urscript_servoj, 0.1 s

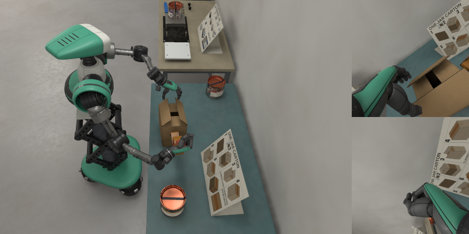R joints 21 19 47 91 96 -72 60, 500 -461 1196, 40 75 52, 91 -27 -32, 0, tips 35 65 102, 21 42 64, 6 40 64, -10 37 60, -22 34 58. L joints 79 7 -73 96 40 -98 73, 471 -105 1079, 1 0 -100, -100 6 -1, 77, tips 15 1 124, 21 -91 125, 4 -92 125, -12 -91 121, -28 -94 107. Torso joints 324. Base. Camera 265 -1183 2209, 14 62 -77, 98 -17 4
servoj([0.3603, 0.3309, 0.8126, 1.5840, 1.6692, -1.2598, 1.0392]) # right
rq_move(255) # right
set_thumb([0.035, 0.065, 0.102]) # right
set_index([0.021, 0.042, 0.064]) # right
set_middle([0.006, 0.040, 0.064]) # right
set_ring([-0.010, 0.037, 0.060]) # right
set_little([-0.022, 0.034, 0.058]) # right
servoj([1.3820, 0.1252, -1.2669, 1.6830, 0.7025, -1.7173, 1.2797]) # left
rq_move(50) # left
set_thumb([0.015, 0.001, 0.124]) # left
set_index([0.021, -0.091, 0.125]) # left
set_middle([0.004, -0.092, 0.125]) # left
set_ring([-0.012, -0.091, 0.121]) # left
set_little([-0.028, -0.094, 0.107]) # left
set_torso([0.324])
set_base([0.000, 0.000, 0.0000])

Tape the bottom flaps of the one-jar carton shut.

servoj([0.3574, 0.3303, 0.8118, 1.5895, 1.6671, -1.2572, 1.0494]) # right
set_thumb([0.034, 0.067, 0.101]) # right
set_index([0.021, 0.041, 0.064]) # right
set_middle([0.005, 0.040, 0.063]) # right
set_ring([-0.010, 0.043, 0.050]) # right
set_little([-0.023, 0.039, 0.045]) # right
servoj([1.3248, 0.1389, -1.3125, 1.6846, 0.6537, -1.6716, 1.3155]) # left
rq_move(71) # left
set_thumb([0.015, -0.004, 0.124]) # left
set_index([0.021, -0.088, 0.125]) # left
set_middle([0.004, -0.088, 0.126]) # left
set_ring([-0.012, -0.088, 0.121]) # left
set_little([-0.028, -0.090, 0.109]) # left
set_base([0.000, 0.000, 0.0002])
